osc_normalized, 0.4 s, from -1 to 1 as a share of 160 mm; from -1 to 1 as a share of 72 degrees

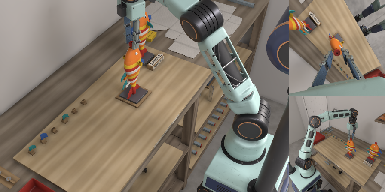R 554 -121 306, 0 0 -100, -92 39 0, 36. Base. Camera -76 821 1121, 37 -61 -70, -85 -52 0

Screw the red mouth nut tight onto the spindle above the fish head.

[0.003, -0.002, 0.006, -0.008, -0.001, 0.622, 0.48, 0.000, 0.000, 0.000]
